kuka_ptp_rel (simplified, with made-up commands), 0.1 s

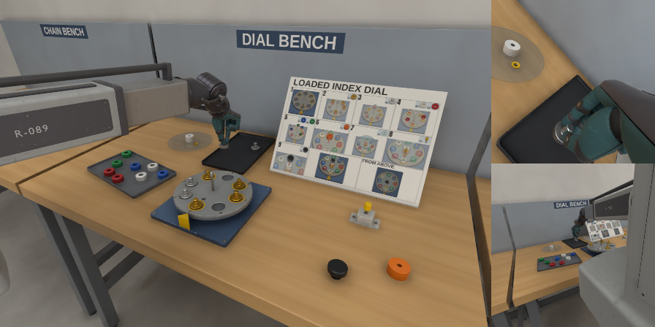R joints 11 85 142 19 -52 -33, 762 -70 80, 0 0 -100, 97 26 0, 0, tips 14 40 121, 25 58 122, 6 51 121, -8 28 64, -17 31 56. Torso joints 618. Base. Camera 41 -588 494, 74 45 -50, 50 -86 -3

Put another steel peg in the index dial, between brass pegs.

PTP_REL {A1 1.41, A2 0.10, A3 -16.7, A4 -0.19, A5 0.06, A6 0.36}
